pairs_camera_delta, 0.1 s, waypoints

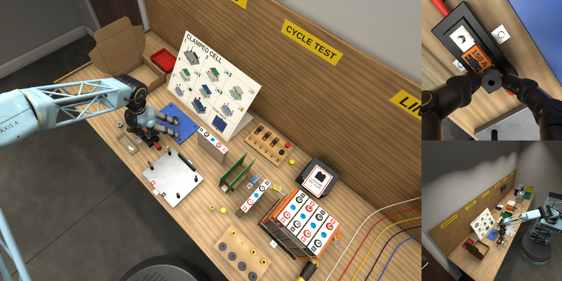R -270 -34 974, -5 46 89, 99 -7 9, 24, tips 0 -25 176, 30 125 157, 0 22 179, -30 124 157. Base. Camera 1712, 4 -45 -89

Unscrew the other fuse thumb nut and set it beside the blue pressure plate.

position x=+0 y=+0 z=+0 rotation rx=+0.4 ry=-3.8 rz=-7.6 grip=-17 thumb thumb_x=+0 thumb_y=+7 thumb_z=-3 index index_x=+0 index_y=-4 index_z=+4 middle middle_x=+0 middle_y=-13 middle_z=-5 ring ring_x=+0 ring_y=-4 ring_z=+4 | base forward=+0 left=+0 turn_left=+0.0
